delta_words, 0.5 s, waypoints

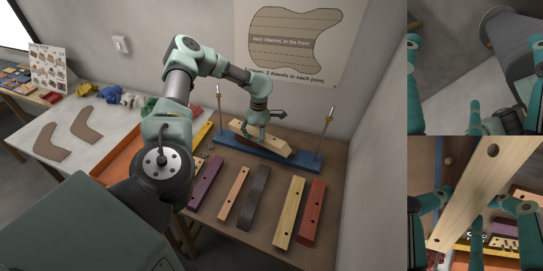R 141 662 644, 0 100 0, -68 0 -74, 42, tips 0 -40 147, 17 15 144, -19 15 144. L -573 255 76, 0 100 0, 60 0 80, 142, tips 0 82 147, 71 -41 147, -71 -41 147. Base. Camera 787, -8 70 71, 99 11 0

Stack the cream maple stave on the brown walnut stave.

R right 27 down 13 away 24 ccw 15 close 14t500518495i496486496m503491498 L near 1 tipaway 0 B500500500
